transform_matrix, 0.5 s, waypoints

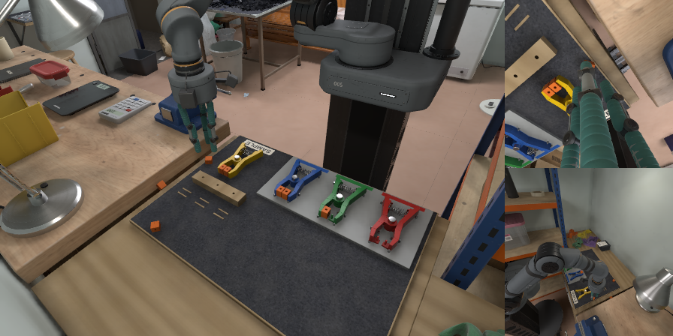R 474 -236 72, -1 1 -100, 6 -100 -1, 32. Base. Camera 902 260 529, -59 -48 -65, -59 81 -7
matrix: 0.998 0.059 -0.007 0.474 0.059 -0.998 0.011 -0.236 -0.006 -0.011 -1.000 0.072; gripper: 0.032
base: 0.000 0.000 0.000

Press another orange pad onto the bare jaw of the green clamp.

matrix: 0.996 0.089 -0.001 0.471 0.089 -0.996 0.000 -0.244 -0.001 0.000 -1.000 0.066
